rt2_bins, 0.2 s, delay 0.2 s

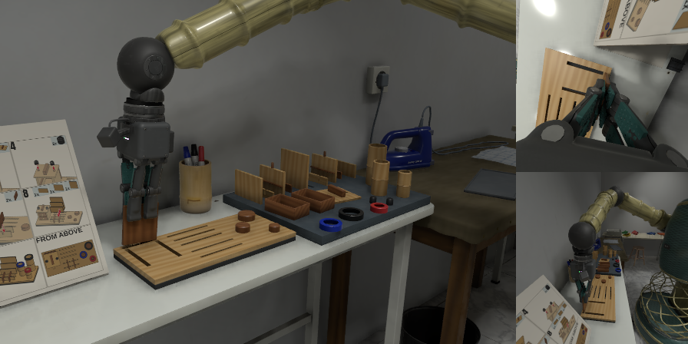R 699 316 80, 1 9 -100, 99 -11 0, 4. Camera 21 766 377, 65 -71 -28, -73 -68 2

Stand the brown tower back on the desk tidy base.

0 127 126 127 126 128 128 255
